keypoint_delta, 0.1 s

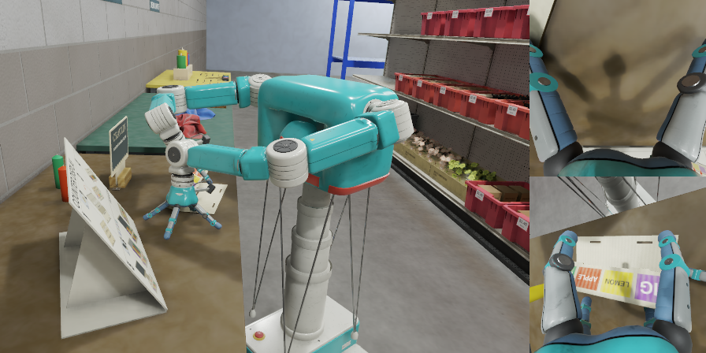R -188 433 1156, 41 86 29, -66 50 -56, 126, tips 0 -73 123, 73 0 123, 0 72 123, -73 0 123. L -201 527 976, -2 100 -10, 99 0 -16, 126, tips 0 105 99, 105 0 99, 0 -104 100, -104 0 100. Base. Camera 523, 2 35 94, 100 -5 0

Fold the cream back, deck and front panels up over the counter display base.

R502502499502500499501500500t500500500i500500500m500499500r500500500 L501517507500494479499498473t500500500i476500521m500499498r499500498 B500500500
